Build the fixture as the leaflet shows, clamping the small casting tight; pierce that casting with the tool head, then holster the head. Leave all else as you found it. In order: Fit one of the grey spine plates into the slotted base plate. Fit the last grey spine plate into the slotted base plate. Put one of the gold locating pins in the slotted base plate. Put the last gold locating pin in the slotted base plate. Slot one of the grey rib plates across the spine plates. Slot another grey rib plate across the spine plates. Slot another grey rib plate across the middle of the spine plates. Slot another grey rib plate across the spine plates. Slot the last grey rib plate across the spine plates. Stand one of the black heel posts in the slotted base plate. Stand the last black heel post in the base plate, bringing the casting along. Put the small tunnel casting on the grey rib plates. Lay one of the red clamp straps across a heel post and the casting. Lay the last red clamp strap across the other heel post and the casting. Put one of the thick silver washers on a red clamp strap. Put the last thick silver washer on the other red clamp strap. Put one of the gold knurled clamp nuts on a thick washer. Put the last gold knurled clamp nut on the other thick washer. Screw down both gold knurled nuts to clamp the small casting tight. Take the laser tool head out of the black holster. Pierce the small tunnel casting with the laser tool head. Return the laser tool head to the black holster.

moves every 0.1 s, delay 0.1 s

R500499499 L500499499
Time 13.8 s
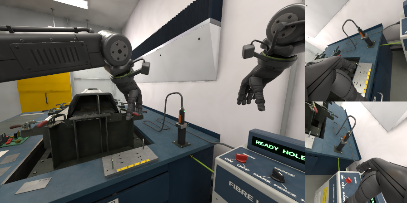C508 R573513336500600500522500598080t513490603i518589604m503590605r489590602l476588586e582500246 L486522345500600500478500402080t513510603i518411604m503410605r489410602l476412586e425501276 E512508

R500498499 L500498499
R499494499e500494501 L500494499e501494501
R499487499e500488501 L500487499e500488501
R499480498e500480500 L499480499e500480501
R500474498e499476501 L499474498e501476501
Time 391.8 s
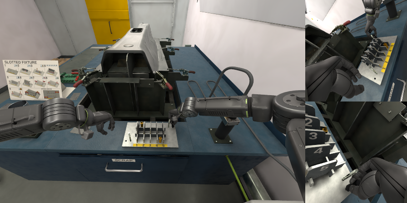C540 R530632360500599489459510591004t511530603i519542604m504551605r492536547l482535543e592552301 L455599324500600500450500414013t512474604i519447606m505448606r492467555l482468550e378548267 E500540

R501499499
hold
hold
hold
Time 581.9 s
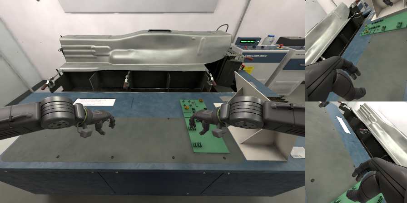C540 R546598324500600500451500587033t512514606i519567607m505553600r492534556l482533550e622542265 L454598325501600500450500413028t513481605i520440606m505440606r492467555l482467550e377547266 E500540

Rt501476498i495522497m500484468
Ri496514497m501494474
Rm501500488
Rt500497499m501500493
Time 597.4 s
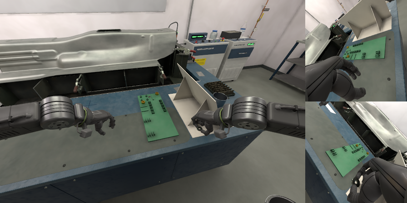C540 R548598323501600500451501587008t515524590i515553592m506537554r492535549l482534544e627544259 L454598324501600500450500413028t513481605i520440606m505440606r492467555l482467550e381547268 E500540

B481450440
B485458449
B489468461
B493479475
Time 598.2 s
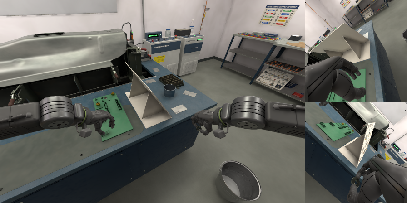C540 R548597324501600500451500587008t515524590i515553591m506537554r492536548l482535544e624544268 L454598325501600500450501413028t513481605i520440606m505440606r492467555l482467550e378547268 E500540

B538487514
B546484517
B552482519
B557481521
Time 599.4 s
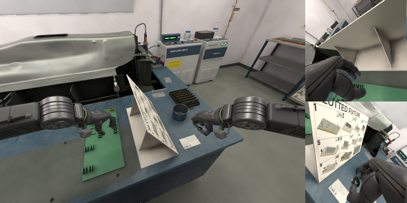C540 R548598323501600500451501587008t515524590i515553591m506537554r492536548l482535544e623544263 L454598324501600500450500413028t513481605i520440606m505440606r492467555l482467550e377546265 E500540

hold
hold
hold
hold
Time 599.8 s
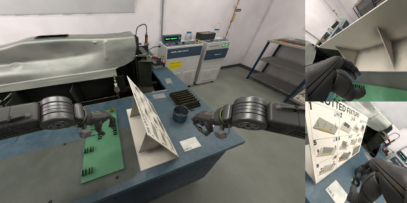C540 R548597323501600500451500587008t515524590i515553591m506537554r492536548l482535544e623544265 L454597325501600500450500413028t513481605i520440606m505440606r492467555l482467550e377547267 E500540

hold
Rt499503499
hold
hold
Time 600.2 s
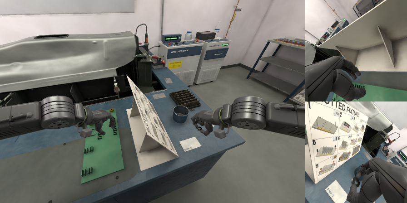C540 R548598323501600500451501587008t515524590i515553591m506537554r492536548l482535544e623544264 L454598325501600500450500413028t513481605i520440606m505440606r492467555l482467550e377547266 E500540

hold
hold
Lt500501500i500499500m500501499
Lt500507501i499492501m499509494
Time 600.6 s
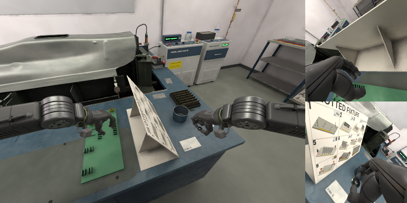C540 R548598323501600500451501587008t514524591i515553591m506537554r492536548l482535544e623544264 L454598325501600500450500413028t513481605i520440606m505440606r492467555l482467550e377547266 E500540

Lt500518501i497481501m499517482
Lt500525500i495475499m500521467
Lt500523498i494480497m501514468
Li495489497
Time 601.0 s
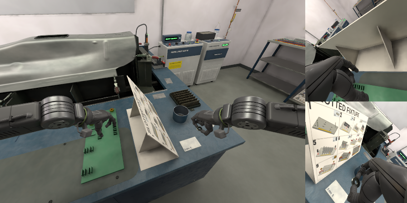C540 R548598323501600500451501587008t514524591i515553591m506537554r492536548l482535544e623544264 L454598325501600500450500413049t513501605i516418606m504461579r492467555l482467550e377547266 E500540

Lm500500490
Lm500500495
hold
L495501507500498500500t500492500i500505501
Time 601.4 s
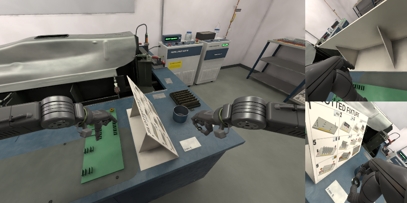C540 R548598323501600500451501587008t514524591i515553591m506537554r492536548l482535544e623544264 L454598325501600500450500413061t512510603i513411604m505463563r492467555l482467550e377547266 E500540

L486503521500493500500t500488497i500510498
L477505536500488500500t500485491i500511495
L471507546500485500500t500487487i500512488
L468508551501483501500t500489490i500511489
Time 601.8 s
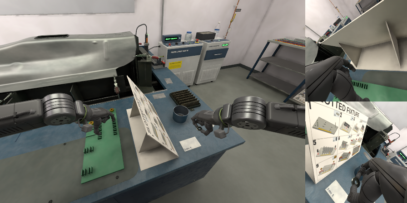C540 R548598324501600500451501587008t514524591i515553591m506537554r492536548l482535544e623544264 L449599333501600499458500409039t513496598i513423601m505464563r492467555l482467550e378547268 E500540

L466508553501483501500t501489495i501510493
L466508554501482501500t501491498i501510497e512498522
L466508554501482501500t501496499i500501499m500500499e514498524
L466508554501482501500t500494499i500503499m500500498r500499499l500500499e515497524
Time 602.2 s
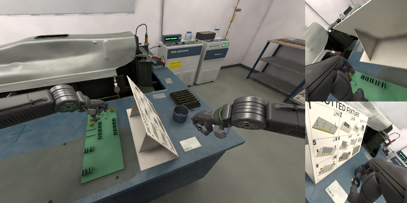C540 R548598323501600500451501587008t514524591i515553591m506537554r492536548l482535544e623544264 L438602351501600499477499403020t514483591i514437592m505464563r492467555l482467550e382547275 E500540

L465508554501482501500t500499500i500503500m500500499r500499500l500500501e518500527
L465509554501482501500r500500501e521501529
L466510554501482501500t500503500i500502500m500500501r500500501
L468515551502484501500t500497499i501505499m500500499r500500499l501500499
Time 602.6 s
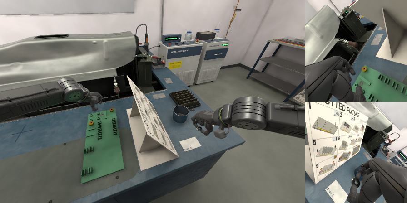C540 R548598323501600500451501587008t514524591i515553591m506537554r492536548l482535544e623544264 L426605370501600499497499400017t514481590i514440591m505464562r492466556l482467550e388547284 E500540

L473524544502486501500t500500499i500501500m500500501r500500499l501500500
L479534533502489501500t501495499i501505499m500500499r500500499l500500499
L487543520501493501500t500501501i499498501m500500501r500500501l500500501
L493546509501496501500i500498501
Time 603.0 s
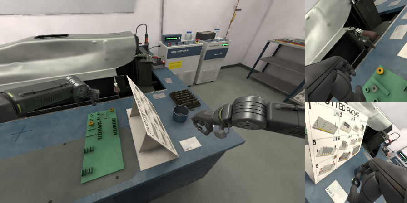C540 R548597323501600500451501587008t514524591i515553591m506537554r492536548l482535544e623544264 L417614384500600499513499401013t514479589i514443591m505464562r492466555l482467550e396553293 E500540

L497545503e512521510
L499535500i500499500e509516507
L501520499e506508504
Ll500500499
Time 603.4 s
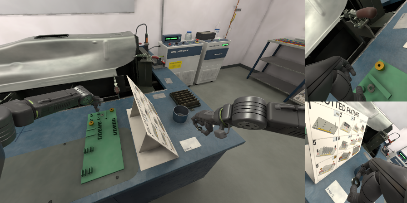C540 R548598323501600500451501587008t514524591i515553591m506537554r492536548l482535544e623544264 L416629386500600499515500401016t514481591i514441592m505464562r492466556l482467551e399559295 E500540

hold
hold
L500510499
L499521498500500499500
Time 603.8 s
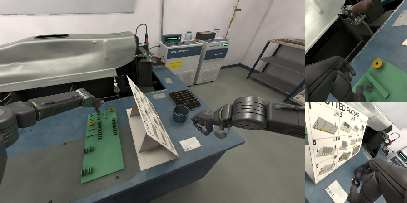C540 R548598323501600500451501587008t514524591i515553591m506537554r492536548l482535544e623544264 L416630386500600500515500401016t514481591i514441592m505464562r492466556l482467550e399559295 E500540

L499527498
L499526498
L500523499501499500500
L500521499
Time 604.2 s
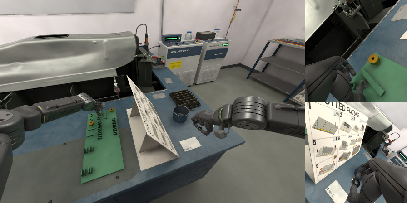C540 R548598323501600500451501587008t514524591i515553591m506537554r492536548l482535544e623544264 L416638386500600500515500401016t514481591i514441592m505464562r492466556l482467550e401564296 E500540

L500514499
hold
hold
hold
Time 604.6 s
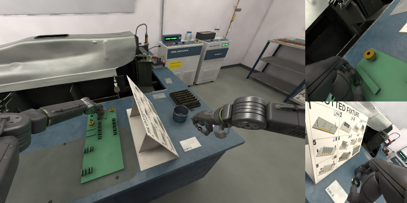C540 R548598323501600500451501587008t514524591i515553591m506537554r492536548l482535544e623544264 L416643386500600500516500401016t514481591i514441591m505464562r492466556l482467550e402566297 E500540

hold
Lt501495500i501505500
hold
hold
Li500504501
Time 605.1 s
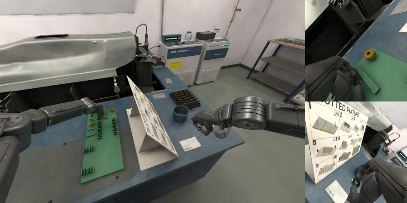C540 R548598323501600500451501587008t514524591i515553591m506537554r492536548l482535544e623544264 L416643386500600500516500401010t515477590i515445591m505464562r492466556l482467550e402566297 E500540

L500500499t500498500i500504501
Lt500501500i499500500
Lt499499499i500501499m500500499r500500499
Lt500497498i501502498m500500497r500500497l501500498
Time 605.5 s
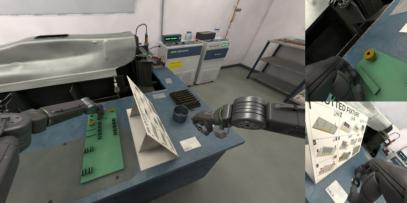C540 R548598323501600500451501587008t514524591i515553591m506537554r492536548l482535544e623544264 L416643386500600501516500401009t515477590i515446591m505464562r492466556l482467550e402566297 E500540

hold
Lt500497499i500504499m500500497l501500498
Lm500500497r500500498l500500498
Lr500500498
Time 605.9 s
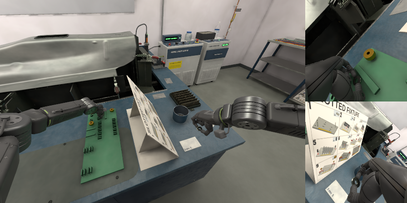C540 R548598323501600500451501587008t514524591i515553591m506537554r492536548l482535544e623544264 L416643386500600500516500401008t515476590i515446591m505463558r492466553l482467547e402566297 E500540

Rt501503499 Lm500500497r500500498l500500498
hold
Lm500500498r500500498l500499498
L500498499
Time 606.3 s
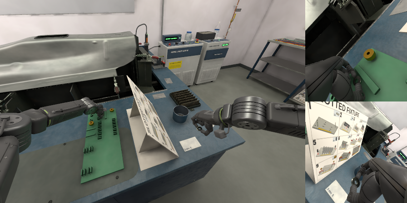C540 R548598323501600500451501587008t515524591i515553591m506537554r492536548l482535544e623544264 L416643386500600500516500401008t515476590i515446591m505463555r492466550l482467545e402566297 E500540

L500495499
L500488499
L500480498t500497499i501505498m500499499r500499499l500499499
L500474492500502500500e489483494
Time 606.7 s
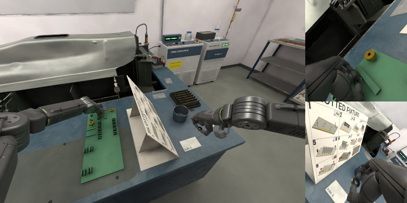C540 R548598323501600500451501587008t515524591i515553591m506537554r492536548l482535544e623544264 L416640386500600501516500401008t515476590i515447591m505463555r492466549l482466544e401565296 E500540

L499473484500503500500
L497479471499505500500
L495489459499507500500
L494496451499509500500
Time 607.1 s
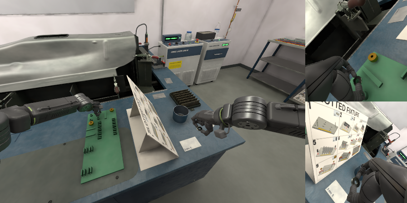C540 R548597323501600500451501587008t515524591i515553591m506537554r492536548l482535544e623544264 L415632378500600500511500401008t515476590i515447591m505462554r492465549l482465543e393559290 E500540

L494499449499509500500
L495501451499509499500e473494465
L496504457499508499500
L497510469
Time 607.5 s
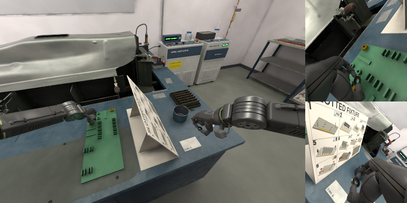C540 R548597323501600500451501587008t515524591i515553591m506537554r492536548l482535544e623544264 L413633362500600500501500400008t515476590i515447591m505462554r492465549l482465543e383557277 E500540

L499515482499503500500
L500519492
L500519497
L500513498
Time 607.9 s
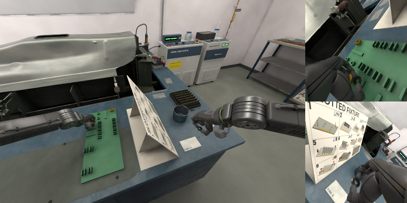C540 R548597323501600500451501587008t515524591i515553591m506537554r492536548l482535544e623544264 L413638358500600500498500400008t515476590i515447591m505462554r492465549l482465543e382558275 E500540

hold
hold
hold
Lt499498499i500504499r500499500
Lt500499500i500501500
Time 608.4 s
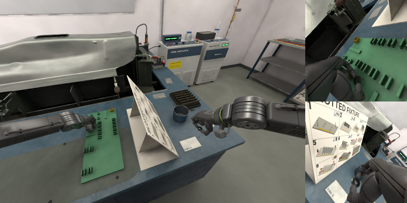C540 R548597323501600500451501587008t515524591i515553591m506537554r492536548l482535544e623544264 L413640358500600499498499400008t515476590i515447591m505462554r492465549l482465543e382560276 E500540

Lt500501500i500499500r500501500
Lt500502500i500498500r500501500
Lt500503500i500497500
Lt500503500i500495500m500501503r500500502l500501503
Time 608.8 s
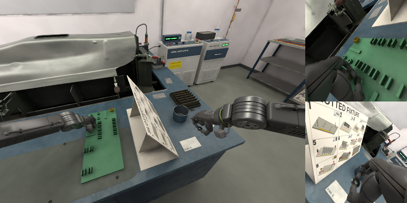C540 R548597323501600500451501587008t515524591i515553591m506537554r492536548l482535544e623544264 L413640358500600499498499400010t515477590i515446591m505462554r492466549l482465543e382560276 E500540

Li499496500m500501506
Lt499501500m500501506r500501505
Lm500500505l501502503
Lr500500504l501501503
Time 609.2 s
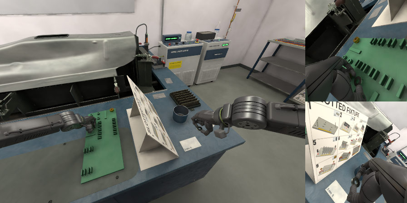C540 R548597323501600500451501587008t515524591i515553591m506537554r492536548l482535544e623544264 L413640358500600499498499400014t514480590i514441591m505464560r492466552l482467546e382560276 E500540

Lr500500502
Lm500500501
Ll500500501
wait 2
L501502500501500500500
L501504500
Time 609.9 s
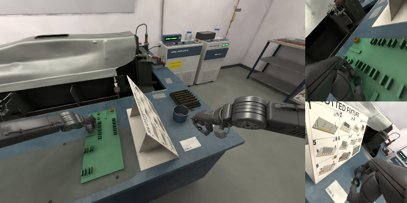C540 R548597323501600500451501587008t515524591i515553591m506537554r492536548l482535544e623544264 L413640358500600499498499400014t514480590i514441591m505464562r492467555l482468550e382560276 E500540

L501504500
hold
hold
hold
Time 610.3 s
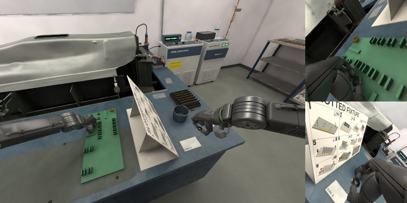C540 R548597323501600500451501587008t515524591i515553591m506537554r492536548l482535544e623544264 L413641358500600500498500400014t514480590i514441591m505464562r492467555l482468550e382560276 E500540

hold
hold
L499500499
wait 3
Lt500497500i500503500
Lt501495500i501505500
hold
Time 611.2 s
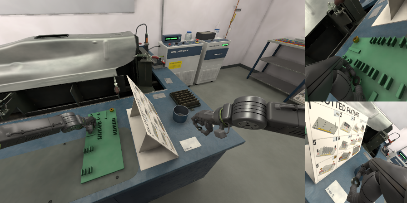C540 R548597323501600500451501587008t515524591i515553591m506537554r492536548l482535544e623544264 L413642358500600500498500400012t514478590i514443592m505464562r492467555l482468550e382560276 E500540

Li501505500
Lt500502500i500501500
Lt500500499i500503499m500500499r500499499l500499499
Lt500498498i500503498m500500497r500500497l501500498
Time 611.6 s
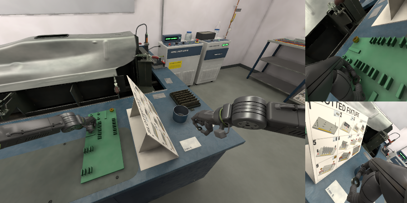C540 R548597323501600500451501587008t515524591i515553591m506537554r492536548l482535544e623544264 L413642358500600500498500400010t514477591i515446592m505464562r492466555l482467549e382560276 E500540

Lt500495498i500504498l501500498
Li501504499m500500497r500500498l500500498
Lm500500497r500500498l500500498
Lr500500498l500500498
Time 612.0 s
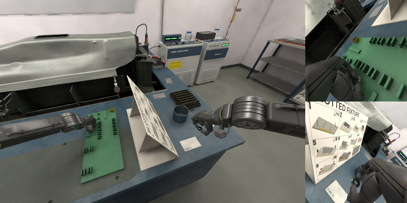C540 R548597323501600500451501587008t515524591i515553591m506537554r492536548l482535544e623544264 L413642358500600500498500400008t514476590i515447592m505463558r492466552l482467547e382560276 E500540

Li500505498m500500497r500500498
Lr500499498l500499498
L500492499
L500478499m500499498
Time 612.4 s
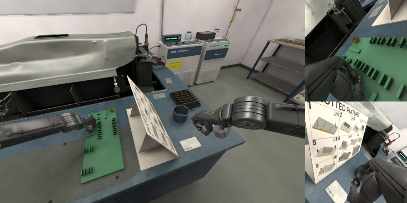C540 R548597323501600500451501587008t515524591i515553591m506537554r492536548l482535544e623544264 L413641358500600500498500400008t514475590i515447592m505463555r492466549l482466545e382560276 E500540

L502463498
L506451495500502500500r499499499l500499499
L515449488500505500500
L528452478500510500500e492484483
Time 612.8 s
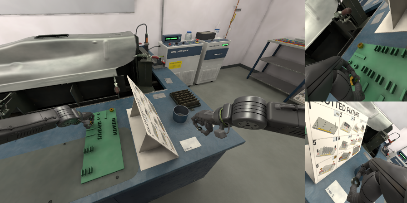C540 R548597323501600500451501587008t515524591i515553591m506537554r492536548l482535544e623544264 L415627356500600500496500400008t514475590i515447592m505462554r492465548l482465544e379556271 E500540

L539458469500514500500e492486483
L546463463500516499500e495489487
L549467460499517499500
L551468459499518500500
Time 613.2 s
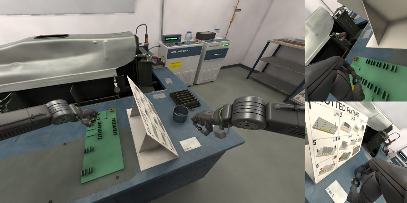C540 R548598323501600500451501587008t515524591i515553591m506537554r492536548l482535544e623544264 L429614346500600501479501402008t514475590i515447592m505462554r491465548l482465543e377552266 E500540

L551469459499518500500
L551468459499518500500
L549469460499517499500
L546471462499517499500
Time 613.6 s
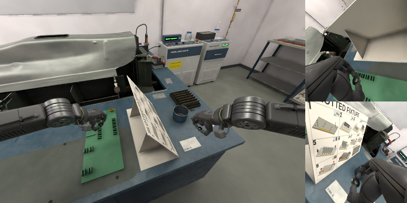C540 R548598323501600500451501587008t515524591i515553591m506537554r492536548l482535544e623544264 L446603332500600501460501408008t514475590i515447592m505462554r491465548l482465543e377549265 E500540

L536478470499513499500
L522487482499508500500
hold
hold
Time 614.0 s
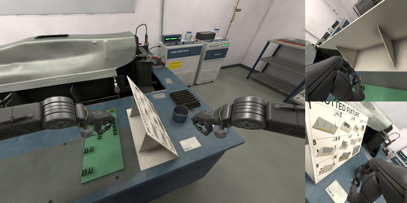C540 R548598323501600500451501587008t515524591i515553591m506537554r492536548l482535544e623544264 L455598325500600500450500414008t514475590i515447592m505462554r491465548l482465543e378547267 E500540

hold
hold
B499499501
B495496503
B489492505
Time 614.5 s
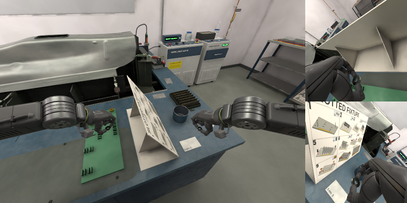C540 R548598323501600500451501587008t515524591i515553591m506537554r492536548l482535544e624544263 L455598324500600500449500414008t514475590i515447592m505462554r491465548l482465543e378547266 E500540

B484487508
B479482511
B473478515
B468474517
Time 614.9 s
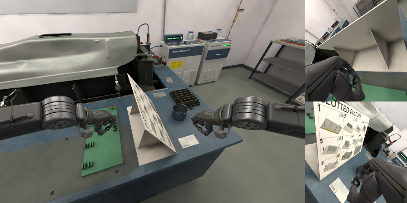C540 R548598323501600500451501587008t515524591i515553591m506537554r492536548l482535544e625544263 L455598324500600500449500414008t514475590i515447592m505462554r491465548l482465543e379547264 E500540

B464470519
B460466522
B456463524
B453461525
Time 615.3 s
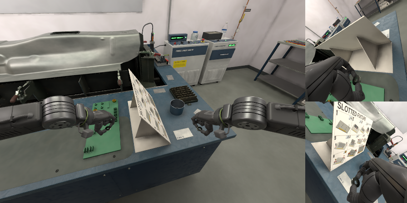C540 R548598323501600500451501587008t515524591i515553591m506537554r492536548l482535544e625544262 L455598324500600500449500414008t514475590i515447592m505462554r491465548l482465543e380547263 E500540

B451458527
B449456528
Lt500497500i501505497 B446455529
B445454530
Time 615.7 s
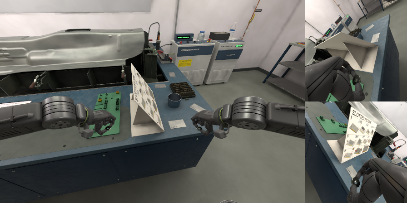C540 R548598323501600500451501587008t515524591i515553591m506537554r492536548l482535544e625544262 L455598324500600500449500414008t514475590i515447592m505462554r491465548l482465543e380547262 E500540

B445453530
B445452530
L501500500 B445453530
B446454530
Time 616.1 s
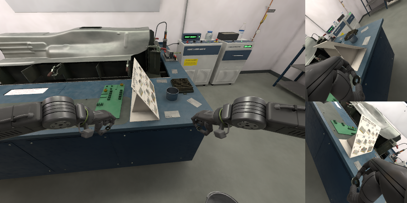C540 R548598324501600500451501587008t515524591i515553591m506537554r492536548l482535544e625544263 L455598325500600500449500414009t514476591i515448591m505462554r491465548l482465543e380547263 E500540

B447456529
B449457527
B452459526
Rt499503499i501495497 B455462524
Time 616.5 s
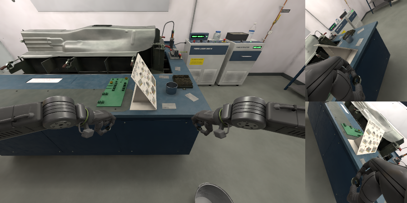C540 R548598324501600500451501587008t515524591i515553591m506537554r492536548l482535544e625544263 L455598325500600500449500414009t514476591i515448591m505462554r491465548l482465543e379547264 E500540

B459466522
B463469520
B467473518
Lt501495498i501503499 B472477515
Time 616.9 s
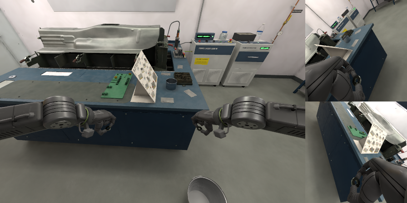C540 R548598324501600500451501587008t514524591i515551590m506537554r492536548l482535544e624544264 L455598325500600500449500414009t514476591i515448591m505462554r491465548l482465543e379547265 E500540

Rt500505498i500497500 B477481512
B482485510
B487490507
B493494504
